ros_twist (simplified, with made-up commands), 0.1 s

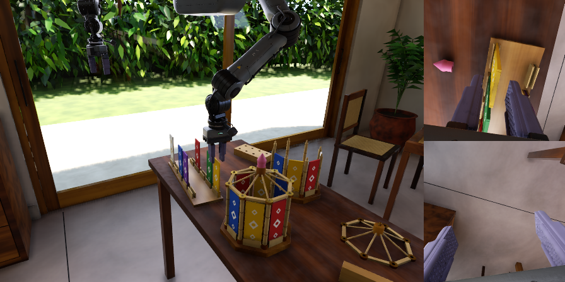R 311 -435 418, 0 0 -100, 0 100 0, 94. L 396 308 169, 0 0 -100, 83 -56 0, 29. Base. Camera 1157 772 600, -78 -50 -38, -54 84 1

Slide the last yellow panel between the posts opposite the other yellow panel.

right_twist: {linear: {x: 0.000, y: 0.000, z: 0.000}, angular: {x: 0.00, y: 0.00, z: 0.00}}
right_gripper: {position: 0.094}
left_twist: {linear: {x: -0.004, y: -0.005, z: -0.157}, angular: {x: 0.00, y: 0.00, z: 0.00}}
left_gripper: {position: 0.029}
cmd_vel: {linear: {x: 0.000, y: 0.000}, angular: {z: 0.00}}
